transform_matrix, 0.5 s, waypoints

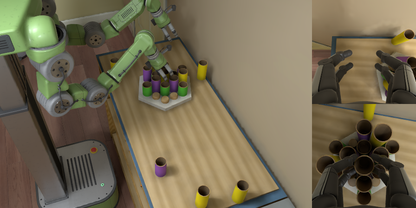R 558 -12 124, 41 8 -91, 22 -98 1, 30, tips 19 -22 147, 18 24 147, -18 26 146, -18 -25 146. L 665 197 189, 47 0 -88, -1 -100 0, 56, tips 19 36 146, 18 -36 146, -18 -36 147, -18 37 147. Base. Camera 146 -1099 1165, 22 64 -74, 95 -32 0
right matrix: 0.887 0.217 0.408 0.558 0.202 -0.976 0.081 -0.012 0.416 0.011 -0.909 0.124; gripper: 0.030; thumb: 0.019 -0.022 0.147; index: 0.018 0.024 0.147; middle: -0.018 0.026 0.146; ring: -0.018 -0.025 0.146
left matrix: 0.883 -0.008 0.469 0.665 -0.006 -1.000 -0.005 0.197 0.469 0.001 -0.883 0.189; gripper: 0.056; thumb: 0.019 0.036 0.146; index: 0.018 -0.036 0.146; middle: -0.018 -0.036 0.147; ring: -0.018 0.037 0.147
base: 0.000 0.000 0.000

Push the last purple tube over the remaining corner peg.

right matrix: 0.886 0.217 0.410 0.556 0.202 -0.976 0.081 -0.025 0.418 0.011 -0.909 0.170; gripper: 0.057; thumb: 0.018 -0.036 0.147; index: 0.018 0.037 0.147; middle: -0.018 0.039 0.146; ring: -0.018 -0.038 0.146
left matrix: 0.886 -0.015 0.464 0.686 -0.017 -1.000 0.001 0.159 0.464 -0.009 -0.886 0.208; gripper: 0.057; thumb: 0.019 0.037 0.146; middle: -0.018 -0.037 0.146
base: -0.001 0.001 0.000
